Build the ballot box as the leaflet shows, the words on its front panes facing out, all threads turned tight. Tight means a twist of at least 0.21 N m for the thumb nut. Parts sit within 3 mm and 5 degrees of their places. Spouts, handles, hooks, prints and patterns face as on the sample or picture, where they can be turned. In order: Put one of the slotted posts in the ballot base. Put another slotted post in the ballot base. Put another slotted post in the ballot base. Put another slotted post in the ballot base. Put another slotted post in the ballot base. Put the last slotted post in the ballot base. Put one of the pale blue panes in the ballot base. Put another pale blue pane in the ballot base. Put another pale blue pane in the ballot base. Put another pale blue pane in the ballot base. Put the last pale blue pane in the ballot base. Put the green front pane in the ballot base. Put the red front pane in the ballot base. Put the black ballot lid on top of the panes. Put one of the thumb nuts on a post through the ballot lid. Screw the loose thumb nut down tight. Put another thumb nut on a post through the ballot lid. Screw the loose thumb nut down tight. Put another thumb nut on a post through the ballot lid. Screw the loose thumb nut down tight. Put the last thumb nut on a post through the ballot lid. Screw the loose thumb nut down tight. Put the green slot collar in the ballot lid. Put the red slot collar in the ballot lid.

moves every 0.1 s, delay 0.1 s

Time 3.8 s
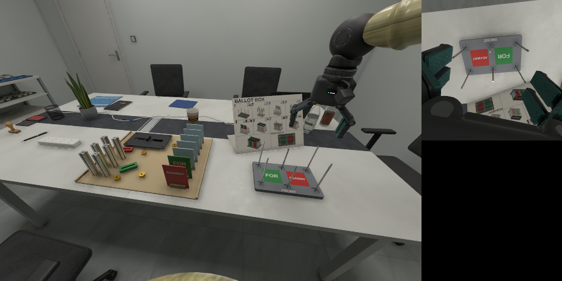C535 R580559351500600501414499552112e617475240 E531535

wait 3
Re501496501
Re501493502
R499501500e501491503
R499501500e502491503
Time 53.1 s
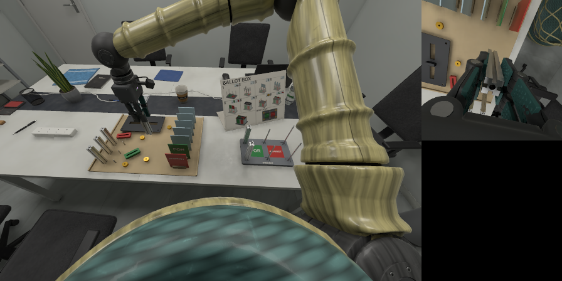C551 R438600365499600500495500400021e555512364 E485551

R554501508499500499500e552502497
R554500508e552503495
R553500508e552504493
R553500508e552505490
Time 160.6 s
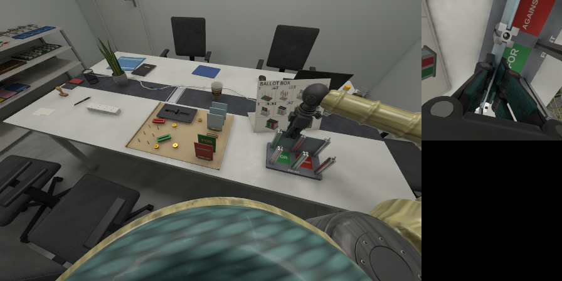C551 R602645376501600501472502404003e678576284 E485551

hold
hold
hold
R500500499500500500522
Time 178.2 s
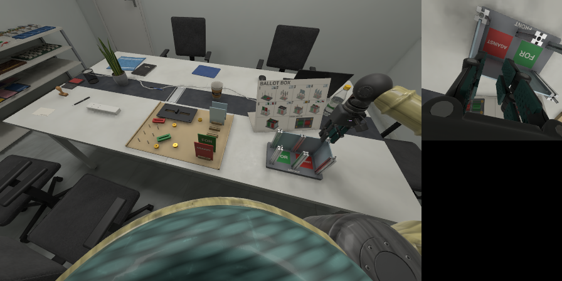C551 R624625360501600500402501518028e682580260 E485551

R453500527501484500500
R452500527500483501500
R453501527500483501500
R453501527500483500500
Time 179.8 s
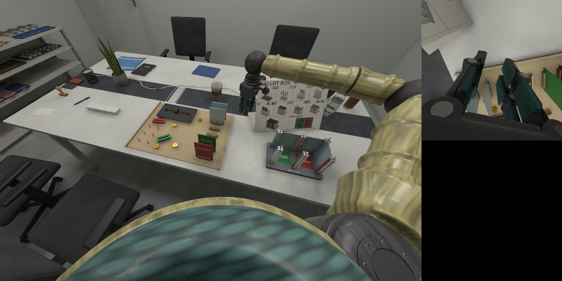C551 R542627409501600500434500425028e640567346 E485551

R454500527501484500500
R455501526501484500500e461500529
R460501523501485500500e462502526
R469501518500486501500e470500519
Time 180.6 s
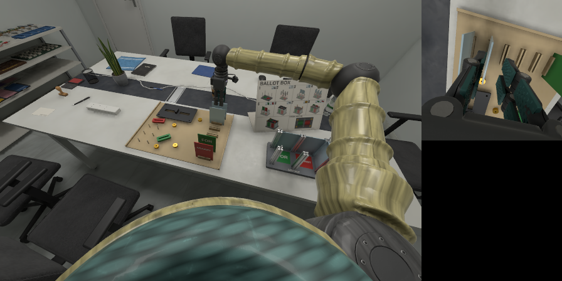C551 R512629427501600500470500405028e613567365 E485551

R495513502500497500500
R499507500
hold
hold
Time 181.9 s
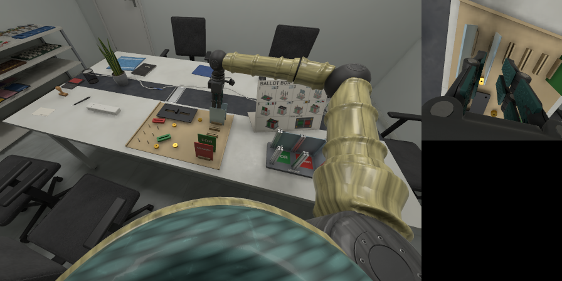C551 R511634428501600500474500403028e612568366 E485551

R501508500500501501500
R501516501500502501500e501510500
R501522501e501514500
R500525501500501500500
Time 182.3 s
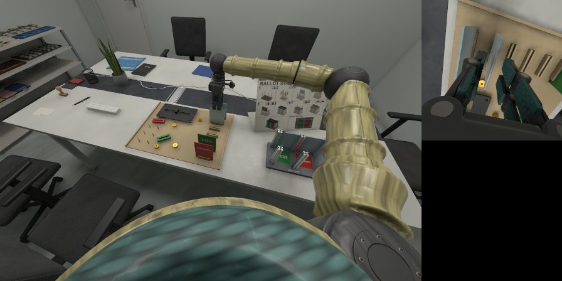C551 R511641429500600500472500404028e612572366 E485551

R499522500
R499516499
R500509499
R500504500
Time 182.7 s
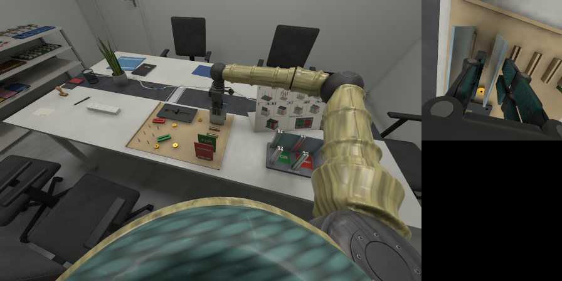C551 R511648429500600500472500404028e612574366 E485551

hold
hold
R500500499500500500472
hold
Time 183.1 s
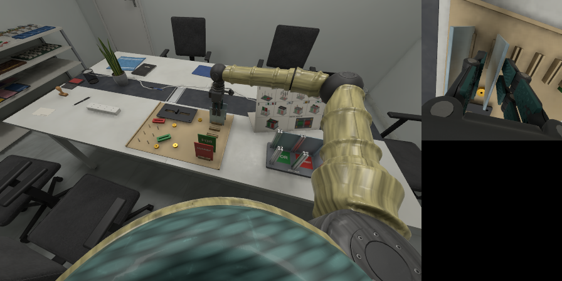C551 R511649429500600500472500404026e612575366 E485551

hold
R499499500
hold
hold
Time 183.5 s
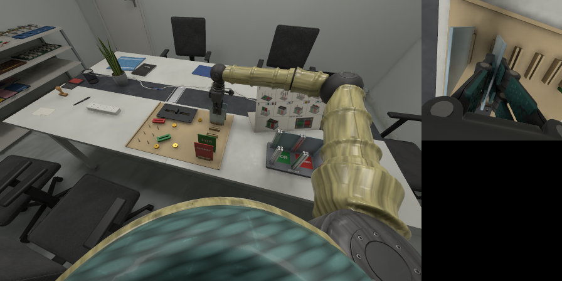C551 R511649429500600500472500404003e612575366 E485551

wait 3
R499499499
hold
hold
R500496499
R500493499
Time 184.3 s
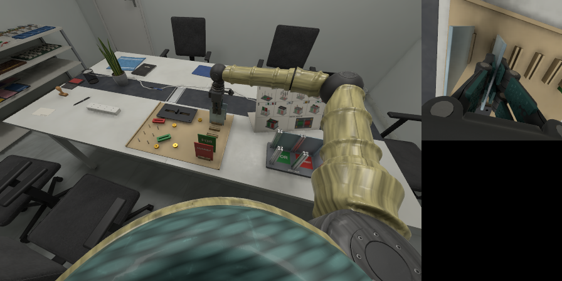C551 R511649429500600500472500404003e612574366 E485551

R499491500e502500499
R499490500
R500489500
R500484500
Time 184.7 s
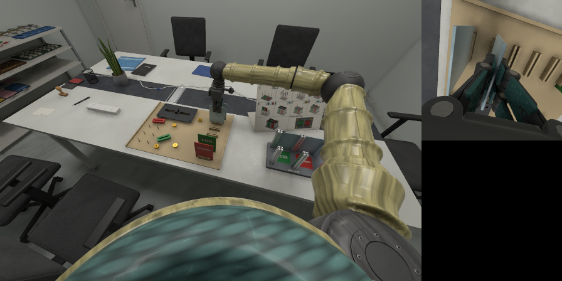C551 R511645429500600500472500404003e612573365 E485551

R499473500
R499462500e501487499
R500452500e502484498
R501448498e501479498
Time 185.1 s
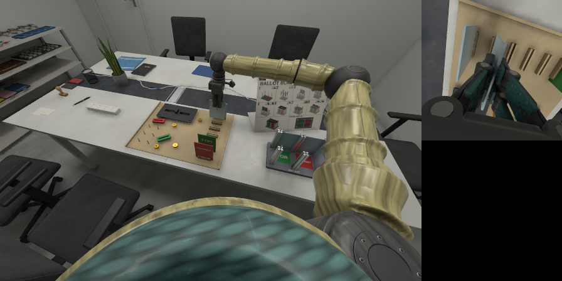C551 R511632429500600500472500404003e613567365 E485551

R505444496e505476495
R511447492e510479492
R520455485500501500500e519484487
R528464480500503500500e527487482
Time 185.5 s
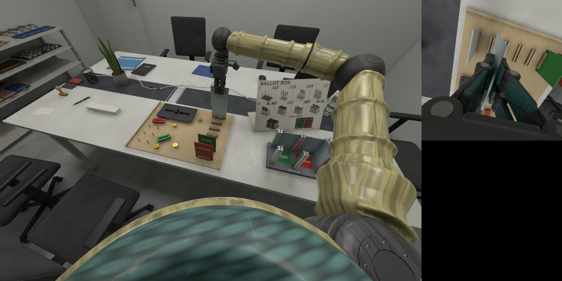C551 R515608426499600500472500404003e618557361 E485551

R530477480500509500500e527493482
R528487481500515499500e526497482
R528495480499518499500e528500480
R531498477499519500500e529502478
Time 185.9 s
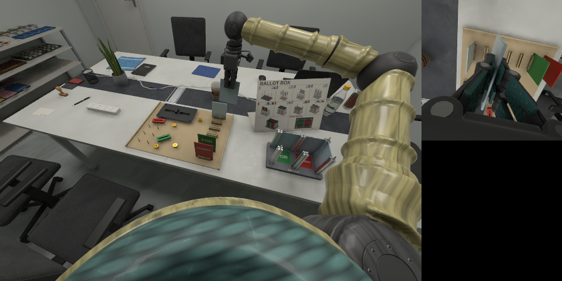C551 R528599417500600501456501410003e630556353 E485551

R535499475500519500500e534504473
R536499475500519500500e533505472
R536500475499519500500e533506470
R535500474499518499500e529506471
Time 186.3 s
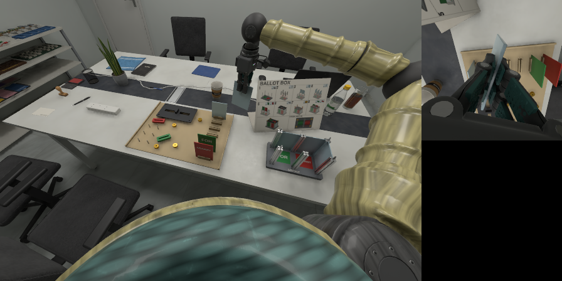C551 R543599407499600502432501426003e645558340 E485551

R536500474499518499500
R537499474500519500500
R537500474500519500500
R537500474499519499500
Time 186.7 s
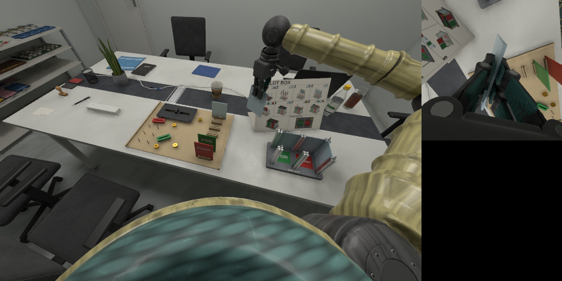C551 R559599395500600502414501448003e658561325 E485551

R535499475499518499500
R535499476500518499500
R536499475500518499500
R536500474500519500500
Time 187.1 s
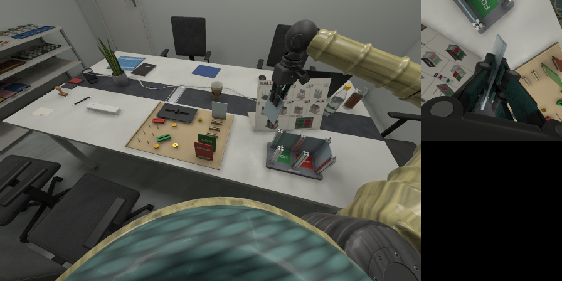C551 R575599384501600502403501474003e668565308 E485551

R536500475499519500500
R536499475499518499500
R536499475500518499500
R536499474500518499500
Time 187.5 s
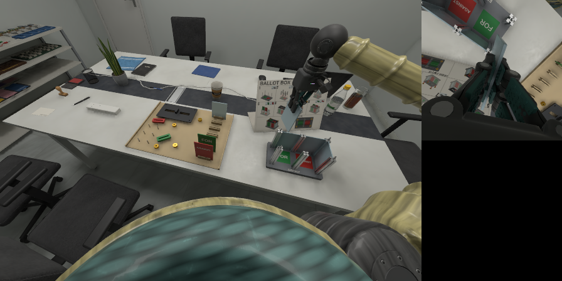C551 R591599373501600501400501503003e676572290 E485551

R537499474499517499500
R535501475499515500500e510514459
R529508480500509500500e507510463
R521514485500503499500
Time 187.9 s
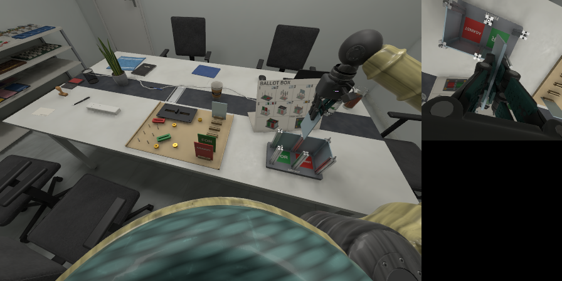C551 R607600362501600501404501526003e680579272 E485551

R511515492
R503513497
R500508499
hold
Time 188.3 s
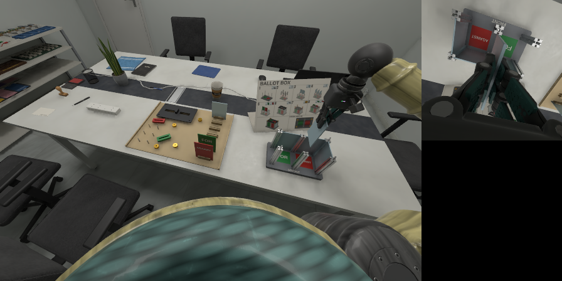C551 R612606359502600501404502527003e681581267 E485551

hold
hold
R499505500500501501500
R499511500
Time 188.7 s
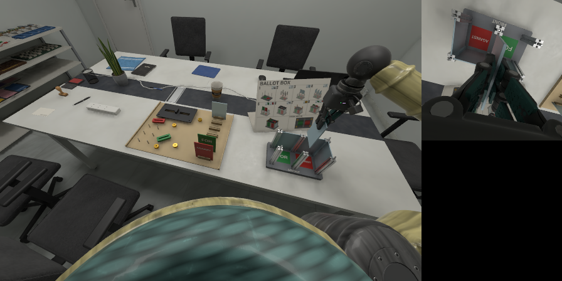C551 R612606359502600501404501527003e681581266 E485551

R499514500500501501500
R499514501
R499512500500500501500
R499509500
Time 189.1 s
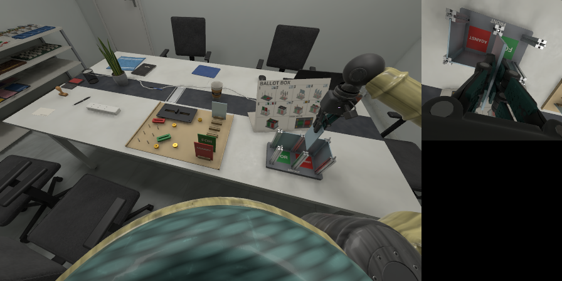C551 R612613359500600501404500529003e681582265 E485551

R499505499
hold
R499500500
hold
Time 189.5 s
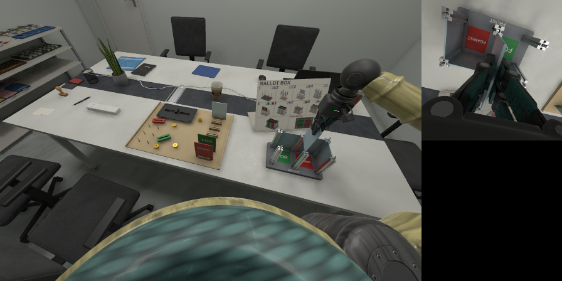C551 R611615359500600501404500529003e681582264 E485551

hold
hold
R499504500
R499510500
R500518499
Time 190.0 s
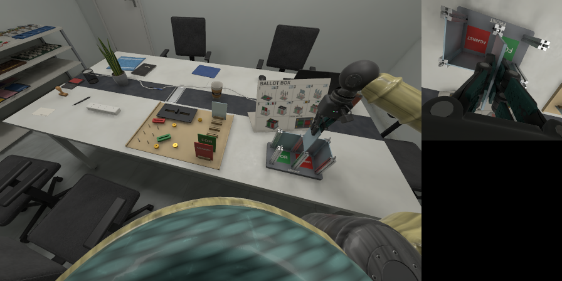C551 R611617359500600501404500528003e681582264 E485551

R500524499
R499527500
R499527500
R500527500
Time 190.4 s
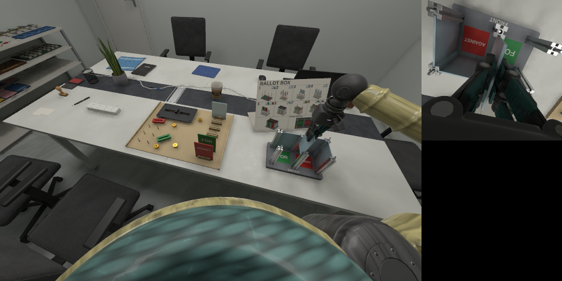C551 R612629359500600500404500529003e682582262 E485551

R500527499
R499527499
R499526499
R499520500
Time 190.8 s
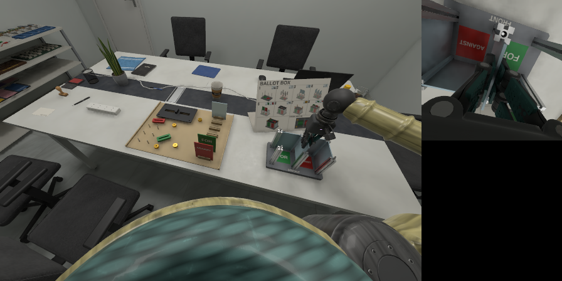C551 R612641359500600500404500528003e682582262 E485551

R500513500
R500509500
R499507500
R499503500
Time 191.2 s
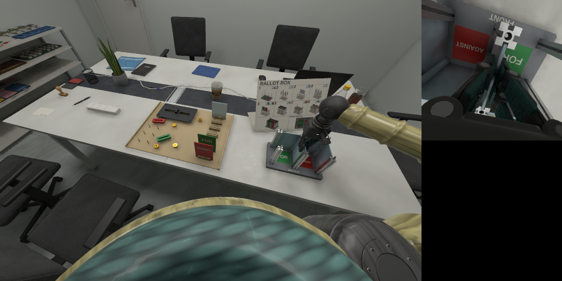C551 R612646359500600501404500528003e682582262 E485551

hold
hold
R500500500500500500522
hold
hold
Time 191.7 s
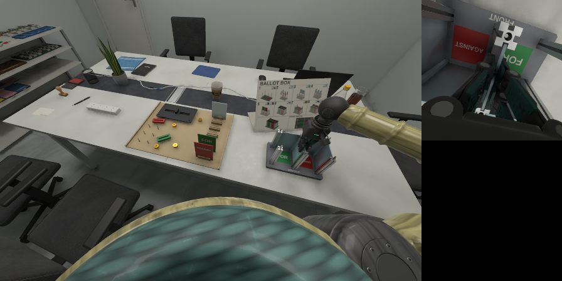C551 R612647359500600501404500528017e682582262 E485551

hold
hold
hold
R499493499
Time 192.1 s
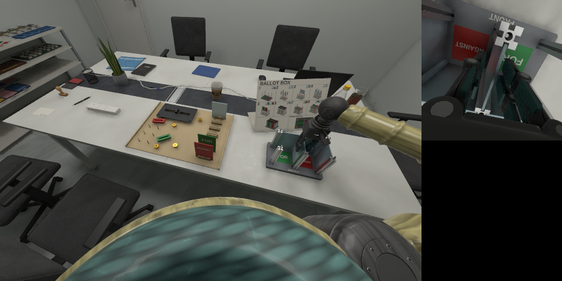C551 R612647359500600501404500528028e682582262 E485551

R499485499
R499473500
R499463501
R497460502
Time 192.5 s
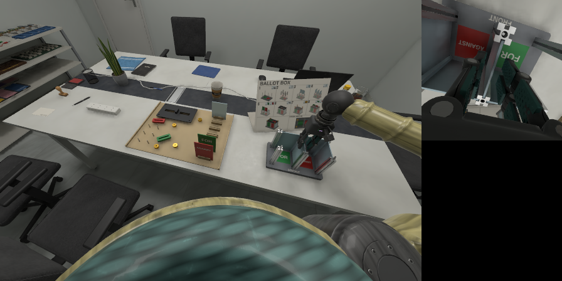C551 R612638359500600501404500529028e682582261 E485551

R493465505
R484477513500498499500
R475488521499495499500
R466497528499489500500
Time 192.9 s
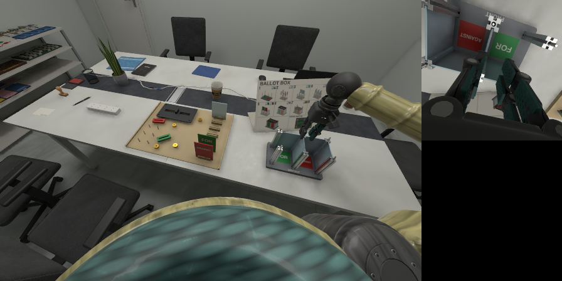C551 R605625365500600501403500525028e680580272 E485551

R462500531500484500500
R461501532500483500500
R461501532500482500500
R460501532500481501500
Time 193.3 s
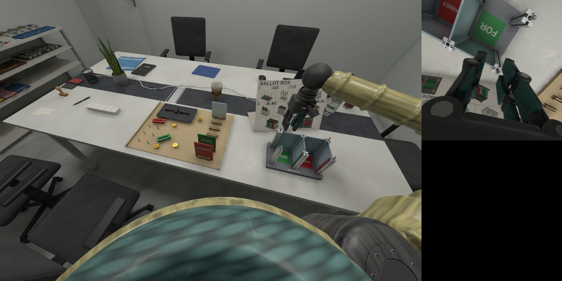C551 R589625379501600500400501500028e674573296 E485551

R461501531501481501500
R462501531501482500500e477490546
R461501531501482500500e474491546
R460501532501481501500e472491544
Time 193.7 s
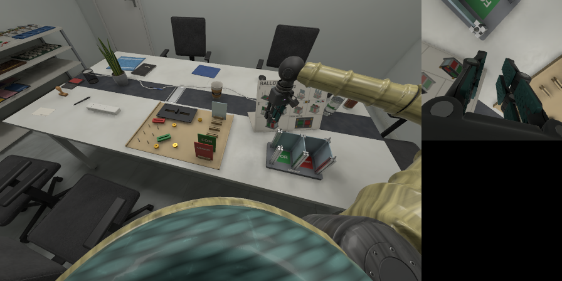C551 R572625393500600500404500472028e664567317 E485551

R461501532500481501500e470492543
R462500531500482500500e471495540
R462500532501482500500
R461502532501482500500
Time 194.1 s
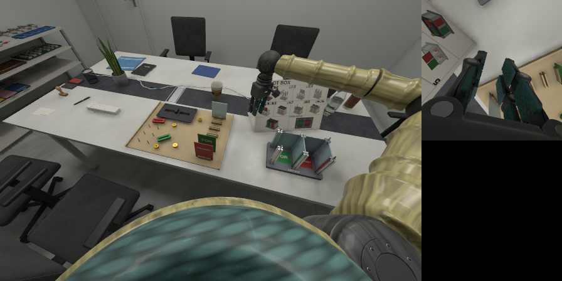C551 R555627407500600499416500446028e650565335 E485551

R462502531501482500500
R462501532501481501500
R462500532501481501500e464499531
R461500532501482500500e461500531
